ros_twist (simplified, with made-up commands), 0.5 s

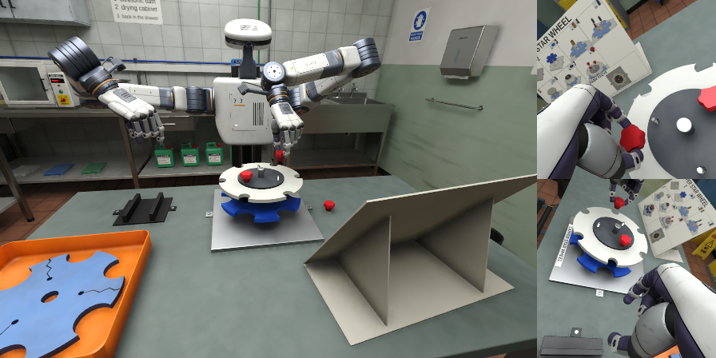R 496 -300 227, -16 6 -99, 33 94 0, 26, tips 15 19 124, 15 76 126, 6 43 74, -10 40 66, -22 39 60. L 498 64 185, 1 0 -100, -96 -28 -1, 17, tips 15 -24 124, 15 -68 125, 7 -44 63, -10 -43 56, -22 -41 51. Base. Camera 1157 -86 420, -89 15 -44, 15 99 3

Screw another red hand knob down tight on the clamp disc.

right_twist: {linear: {x: 0.000, y: 0.000, z: 0.000}, angular: {x: 0.00, y: 0.00, z: 0.00}}
right_gripper: {position: 0.026}
right_thumb: {thumb_x: 0.000, thumb_y: 0.000, thumb_z: 0.000}
right_index: {index_x: 0.000, index_y: 0.000, index_z: 0.000}
right_middle: {middle_x: 0.000, middle_y: 0.000, middle_z: 0.000}
right_ring: {ring_x: 0.000, ring_y: 0.000, ring_z: 0.000}
right_little: {little_x: 0.000, little_y: 0.000, little_z: 0.000}
left_twist: {linear: {x: -0.070, y: -0.106, z: -0.031}, angular: {x: 0.00, y: 0.00, z: 0.42}}
left_gripper: {position: 0.003}
left_thumb: {thumb_x: 0.000, thumb_y: 0.000, thumb_z: 0.000}
left_index: {index_x: 0.000, index_y: 0.000, index_z: 0.000}
left_middle: {middle_x: 0.000, middle_y: 0.000, middle_z: 0.000}
left_ring: {ring_x: 0.000, ring_y: 0.000, ring_z: 0.000}
left_little: {little_x: 0.000, little_y: 0.000, little_z: 0.000}
cmd_vel: {linear: {x: 0.000, y: 0.000}, angular: {z: 0.000}}
